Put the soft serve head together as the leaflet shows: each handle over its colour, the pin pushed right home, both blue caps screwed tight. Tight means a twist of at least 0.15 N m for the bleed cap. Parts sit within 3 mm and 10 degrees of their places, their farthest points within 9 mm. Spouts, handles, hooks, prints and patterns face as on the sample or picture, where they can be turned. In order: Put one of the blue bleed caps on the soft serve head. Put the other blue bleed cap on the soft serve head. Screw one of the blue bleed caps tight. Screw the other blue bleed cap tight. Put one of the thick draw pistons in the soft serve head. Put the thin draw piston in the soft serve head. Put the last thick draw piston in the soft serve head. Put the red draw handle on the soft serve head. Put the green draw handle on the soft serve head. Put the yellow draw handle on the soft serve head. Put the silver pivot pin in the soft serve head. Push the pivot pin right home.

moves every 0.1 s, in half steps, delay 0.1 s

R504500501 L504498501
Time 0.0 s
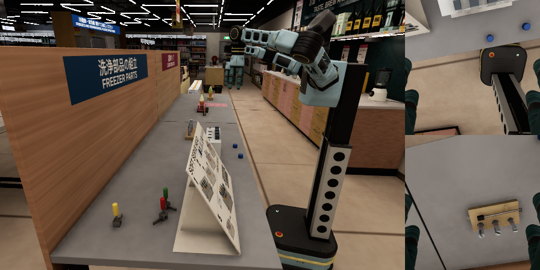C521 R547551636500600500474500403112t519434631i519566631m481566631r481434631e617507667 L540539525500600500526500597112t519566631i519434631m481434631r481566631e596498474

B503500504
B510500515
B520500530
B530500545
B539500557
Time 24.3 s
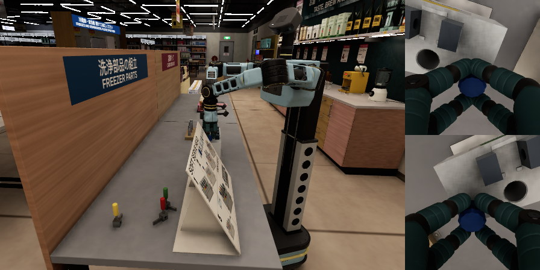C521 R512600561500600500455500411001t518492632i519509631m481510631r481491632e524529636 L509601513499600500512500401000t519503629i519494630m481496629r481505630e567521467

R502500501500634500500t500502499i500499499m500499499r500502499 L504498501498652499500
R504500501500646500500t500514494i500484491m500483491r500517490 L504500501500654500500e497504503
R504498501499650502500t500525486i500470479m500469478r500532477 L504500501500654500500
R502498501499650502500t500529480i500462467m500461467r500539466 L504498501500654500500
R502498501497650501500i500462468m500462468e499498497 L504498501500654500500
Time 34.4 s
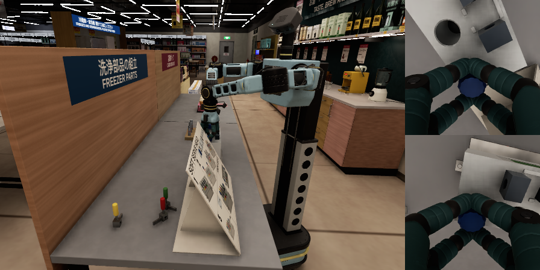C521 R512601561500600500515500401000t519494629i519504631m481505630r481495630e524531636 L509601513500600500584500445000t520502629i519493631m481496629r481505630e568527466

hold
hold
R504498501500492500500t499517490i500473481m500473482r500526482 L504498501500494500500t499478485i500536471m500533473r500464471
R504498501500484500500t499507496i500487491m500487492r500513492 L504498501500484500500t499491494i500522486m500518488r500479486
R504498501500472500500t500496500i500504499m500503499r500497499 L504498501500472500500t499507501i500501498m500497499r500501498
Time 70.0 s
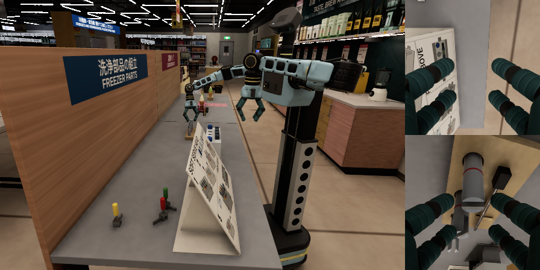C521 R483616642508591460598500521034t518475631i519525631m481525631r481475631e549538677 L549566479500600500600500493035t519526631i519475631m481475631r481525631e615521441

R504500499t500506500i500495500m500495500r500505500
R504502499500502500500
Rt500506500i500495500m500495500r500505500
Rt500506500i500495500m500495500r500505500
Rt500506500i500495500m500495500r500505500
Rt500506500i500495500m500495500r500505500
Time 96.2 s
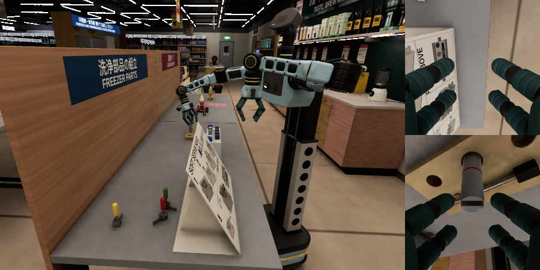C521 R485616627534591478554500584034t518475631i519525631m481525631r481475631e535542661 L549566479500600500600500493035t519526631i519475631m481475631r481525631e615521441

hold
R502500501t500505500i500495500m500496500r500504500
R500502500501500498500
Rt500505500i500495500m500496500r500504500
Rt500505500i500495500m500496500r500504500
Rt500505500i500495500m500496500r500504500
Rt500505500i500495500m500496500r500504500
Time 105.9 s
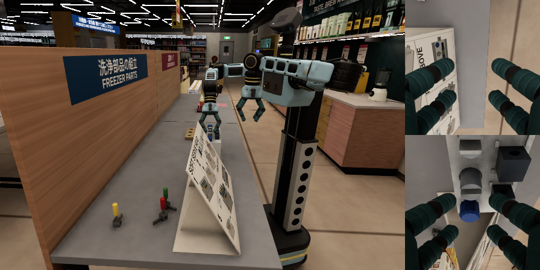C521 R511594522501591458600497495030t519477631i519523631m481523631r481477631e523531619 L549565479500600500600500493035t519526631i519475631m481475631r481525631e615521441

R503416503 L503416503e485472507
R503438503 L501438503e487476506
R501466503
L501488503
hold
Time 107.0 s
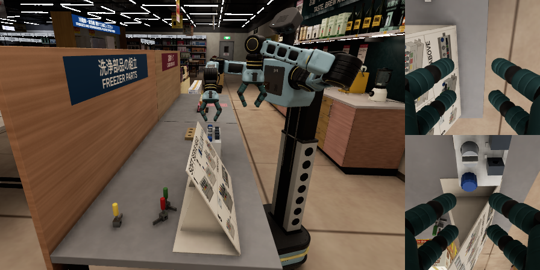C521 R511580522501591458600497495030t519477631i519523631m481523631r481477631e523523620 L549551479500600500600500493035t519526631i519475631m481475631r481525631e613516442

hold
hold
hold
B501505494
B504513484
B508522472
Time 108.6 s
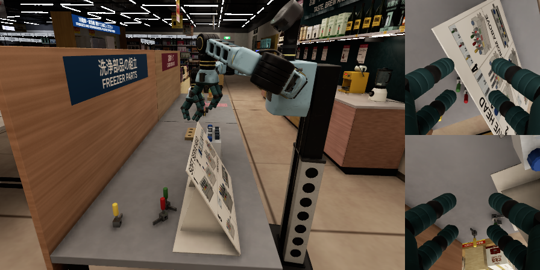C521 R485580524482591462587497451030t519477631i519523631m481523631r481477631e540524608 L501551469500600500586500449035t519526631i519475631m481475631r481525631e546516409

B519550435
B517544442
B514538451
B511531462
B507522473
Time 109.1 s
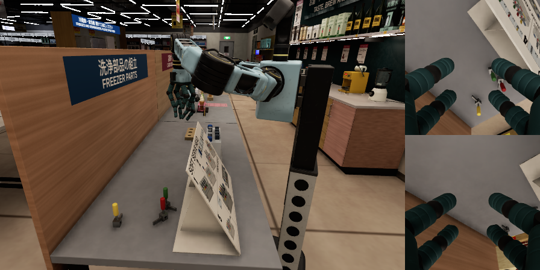C521 R474580530474591467575497433030t519477631i519523631m481523631r481477631e546524599 L477551473500600500573500432035t519526631i519475631m481475631r481525631e506516404

B504512484
hold
hold
hold
hold
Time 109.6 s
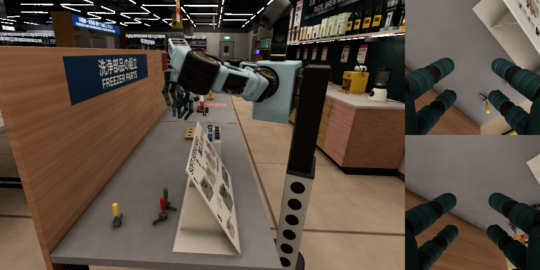C521 R473580531473591468572497430030t519477631i519523631m481523631r481477631e547523597 L474551475500600500570500429035t519526631i519475631m481475631r481525631e497516404

hold
L499500497500498500500
hold
hold
hold
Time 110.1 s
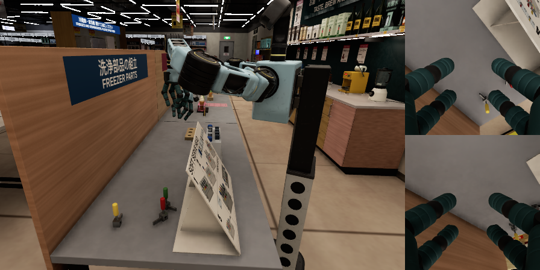C521 R472580531473591468572497431030t519477631i519523631m481523631r481477631e547523597 L473551474500600500571500430035t519526631i519475631m481475631r481525631e497516404

hold
hold
R521496518503502499500 L501518479500486500500t500501500i500499500m500498500r500501500
R541490540506506496500 L498542457500470500500
R571484570509512493500 L495572426500446500500
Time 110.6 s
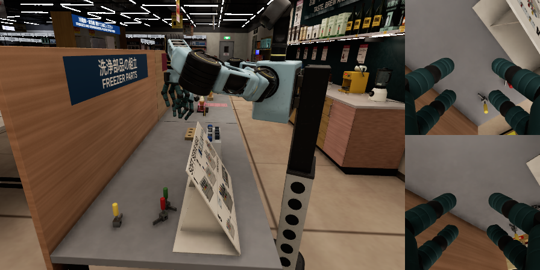C521 R474580532473591469571497430030t519477631i519523631m481523631r481477631e547523597 L473553473500600500574500432035t519526631i519475631m481474631r481525631e498516403

R590480592510516489500 L493592402500426500500
R605478605514518486500 L492606387500412500500
R609476611515520482500 L492612380497406501500
R612476614515520482500 L491616378497404501500
R611476616516520480500 L489616377497402501500e594548457
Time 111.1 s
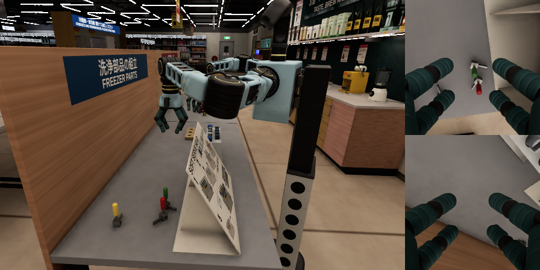C521 R492576552477595480562498422030t519477631i519523631m481523631r481477631e562519610 L471573451500600501598500482036t519527631i519474631m481473631r481526631e512529390

R611476616516520480500 L489616377498402499500
R611476616514520479500 L489616377498402499500
R613476617514520479500e611496529 L491618378497404501500
R611476616514520479500e611502523 L490616384497408501500
R612476614512520479500e610504514 L493606406497424501500
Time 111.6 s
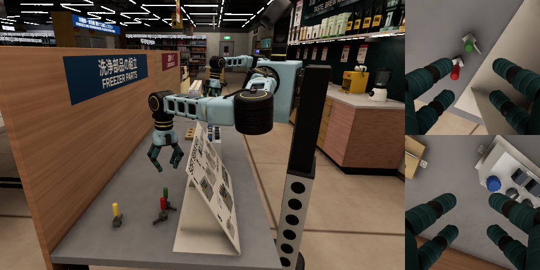C521 R515571577487599492550499413030t519477631i519523631m481523631r481477631e586517620 L468598426501600501587499550036t519527631i519474631m481473631r481526631e530536383

R607478610512520479500 L496590435499446502500
R595482598509516482500 L498560465499470504500
R576484578507512486500
R548490549 L499508496
R525494524505504493500
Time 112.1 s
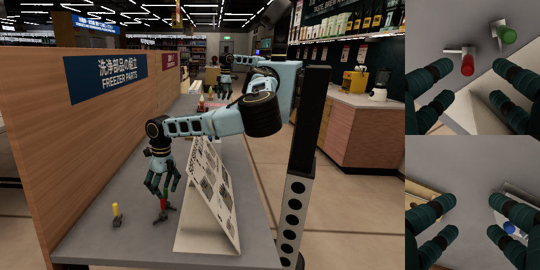C521 R534567597498600499539500408030t519477631i519523631m481523631r481477631e607520622 L467613415500600500567500574036t519527631i519474631m481473631r481526631e533537382

hold
hold
R503500499500500500500
hold
hold
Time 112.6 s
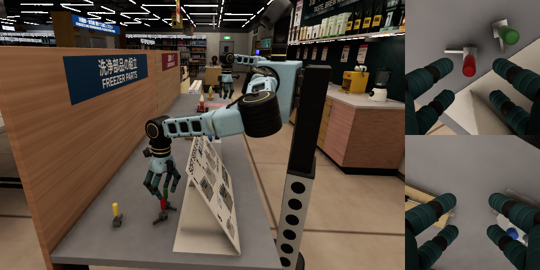C521 R536566599500600500538500408030t519477631i519523631m481523631r481477631e609520622 L467613415500600500567500574036t519527631i519474631m481473631r481526631e533537382

hold
hold
hold
L500498500
R501500498
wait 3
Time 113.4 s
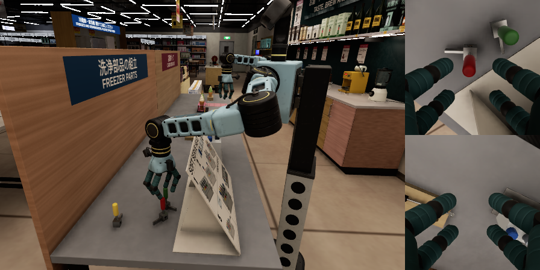C521 R536567599500600500538500408030t519477631i519523631m481523631r481477631e609520622 L467613415500600500567500574036t519527631i519474631m481473631r481526631e533537382

L506516494t500497500i500503500m500503500r500497500
L510532489t500495499i500509498m500509498r500492498
L515548482t500497500i500502500m500503500r500498500
L516552480500502500500t500493499i500510498m500510498r500490498
L515550482t500501501i500498501m500498501r500502501
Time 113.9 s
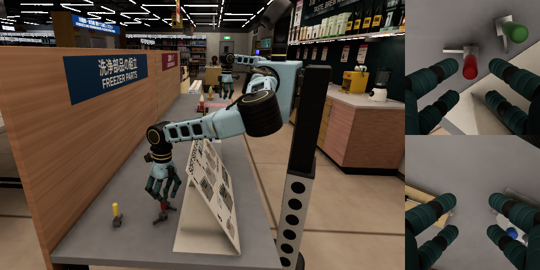C521 R536567599500600500538500408030t519477631i519523631m481523631r481477631e609520622 L468618413500600500567500574028t519523630i519479630m481478630r481522630e533537382

L512542485i500497501
L508526490
hold
hold
hold
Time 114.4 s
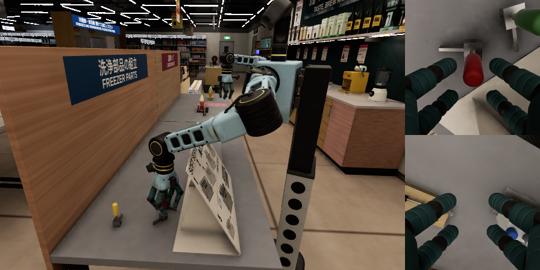C521 R536567599500600500538500408030t519477631i519523631m481523631r481477631e609520622 L470625411500600500568500573030t519524631i519477631m481477631r481523631e533537382

L504500499498502499500t500495500i500505500m500504500r500496500
hold
Lt500495500i500505500m500504500r500496500
L502500501t500495500i500505500m500504500r500496500
Lt500495500i500505500m500504500r500496500
Lt500495500i500505500m500504500r500496500
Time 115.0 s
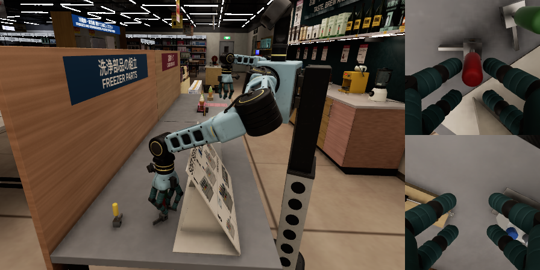C521 R536567599500600500538500408030t519477631i519523631m481523631r481477631e609520622 L470625411500600499569500573017t519517631i519483631m481482631r481518631e532536382

Lt500495500i500505500m500504500r500496500
Lt500500499i500500499m500504501r500496501
Lt500500499i500500499m500504500r500496500
Lm500505500r500496500
Lm500505500r500495500
Lm500505500r500495500
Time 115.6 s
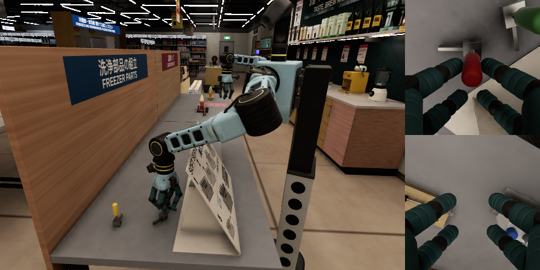C521 R536567599500600500538500408030t519477631i519523631m481523631r481477631e609520622 L470625411500600499569500573015t519515631i519484631m481488631r481512631e532536382

Lm500505500r500495500
Li500500501m500505500r500495500
Lt500489496i500517493m500515492r500485492
Lt500480491i500530484m500527482r500473482
Lt500483492i500526486m500524484r500477484
Lt500483492i500527486m500524484r500476484
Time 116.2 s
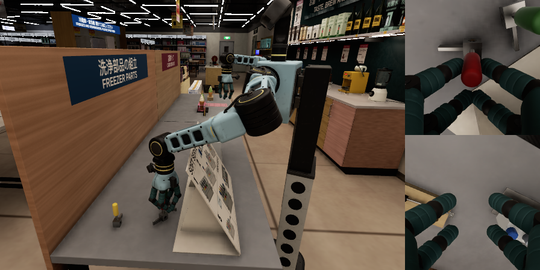C521 R536567599500600500538500408030t519477631i519523631m481523631r481477631e609520622 L470625411500600499569500573011t519513630i519486631m481495630r481505630e532536382

Lt500483492m500525484r500475484
Lt500482491i500528485m500526483r500474483
L499484502t500481491i500529484m500527482r500473482
L497458508i500530483m500527481
L488422521502506501500t500480490i500531482m500528480r500472480
R504498501 L476390538501512503500m500529480r500471480
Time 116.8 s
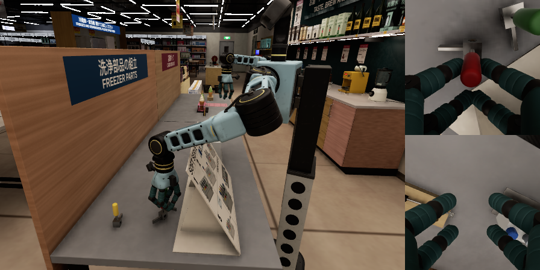C521 R536567599500600500538500408030t519477631i519523631m481523631r481477631e609520622 L469623411500600499569500573010t519512630i519486630m481495630r481505630e533536382

L470372559501520504500t500477488i500535478m500532476r500468476
L474368584501526504500t500475486i500538474m500535472r500465472e470496506
R502500501 L484380609502530505500t500473484i500541470m500537468r500462468
L498396629502532505500
L513414643502532505500
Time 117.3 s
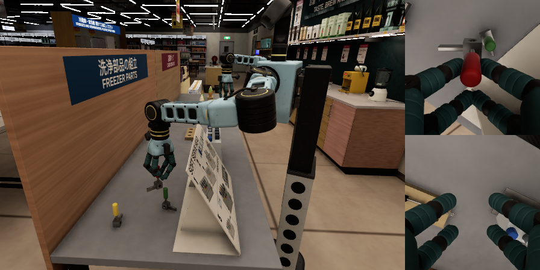C521 R536566599500600500538500408030t519477631i519523631m481523631r481477631e609520622 L464599424497600500578502562009t519512630i519486630m481496630r481505630e530535383

L522428652502532507500
L529440657504532506500
L534448661506532506500
L538454660506532506500
L543458660506530506500e400458579
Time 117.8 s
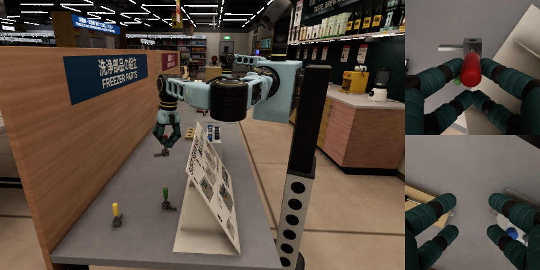C521 R536566599500600500538500408030t519477631i519523631m481523631r481477631e609520622 L467584455493600503590505543009t519512630i519486630m481496630r481505630e513530390

L549462660507530505500e401450592
L556464658507532505500
L566468653507532505500
L578472649507532505500
L591478643507532505500e438458626
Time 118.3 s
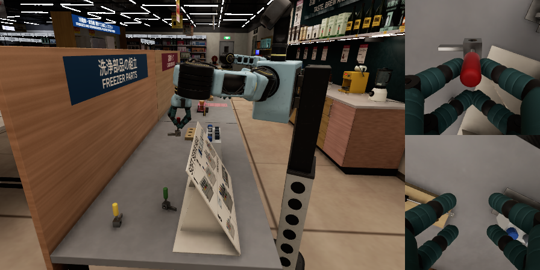C521 R536567599500600500538500408030t519477631i519523631m481523631r481477631e609520622 L477576489490599508597508522009t519512630i519486630m481496630r481505630e493520408

L607486634508532503500e450460633
L621494618508530503500
L636502602508528503500
L645512588508524503500
L649522581
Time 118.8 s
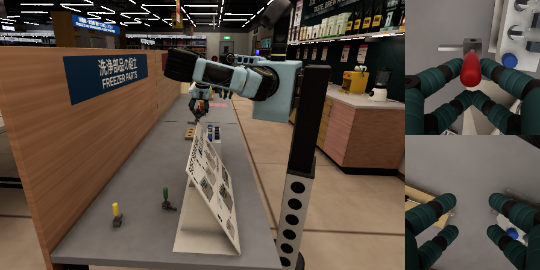C521 R536567599500600500538500408030t519477631i519523631m481523631r481477631e609520622 L498573516489598513599511501009t519512630i519486630m481496630r481505630e482513436

L630536565e505492635
L591554543503504497500
L550554522
L521538506
hold
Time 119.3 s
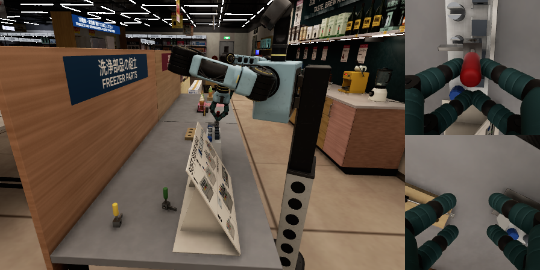C521 R536567599500600500538500408030t519477631i519523631m481523631r481477631e609520622 L521581529489598516599512494009t519512630i519486630m481496630r481505630e482512460

hold
hold
hold
hold
L501504498499500502500
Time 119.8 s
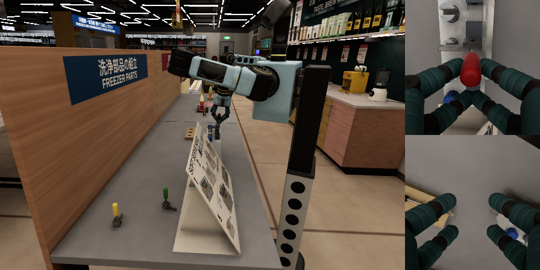C521 R536567599500600500538500408030t519477631i519523631m481523631r481477631e609520622 L522583529490598517599511494009t519512630i519486630m481496630r481505630e482513461

L501508496501500503500
L501510496
L501510496501500503500
L501508496
L501508496
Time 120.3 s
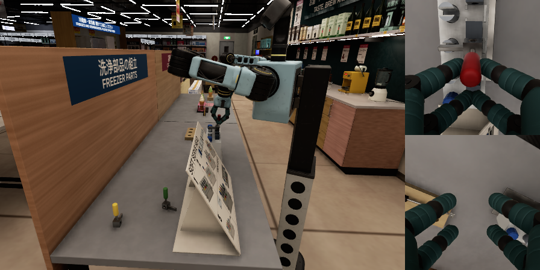C521 R536567599500600500538500408030t519477631i519523631m481523631r481477631e609520622 L522585529489598517599513494009t519512630i519486630m481496630r481505630e482513462

hold
L502504494
hold
L501502492
L500502494499500502500
